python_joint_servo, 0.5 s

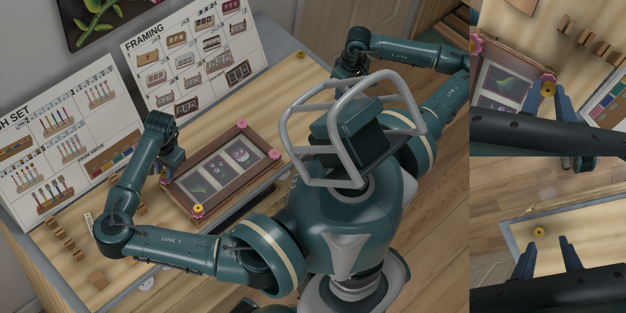R joints 71 89 -72 123 -90 89 -147, 333 -388 96, 0 1 -100, 0 100 1, 38. L joints 87 40 -89 100 -93 90 166, 465 160 85, 0 0 -100, 96 27 0, 23. Torso joints 383. Base. Camera -326 693 1588, 39 -39 -83, -67 -74 3
right.servo_j([1.246, 1.562, -1.259, 2.147, -1.569, 1.560, -2.559])
right.gripper.move(0.038)
left.servo_j([1.514, 0.691, -1.547, 1.749, -1.615, 1.571, 2.905])
left.gripper.move(0.023)
torso.move(0.383)
base.move(0.000, 0.000, 0.000)

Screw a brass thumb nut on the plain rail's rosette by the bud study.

right.servo_j([1.149, 1.576, -1.331, 2.100, -1.654, 1.415, -2.614])
left.servo_j([1.515, 0.691, -1.547, 1.750, -1.615, 1.572, 2.905])
left.gripper.move(0.011)
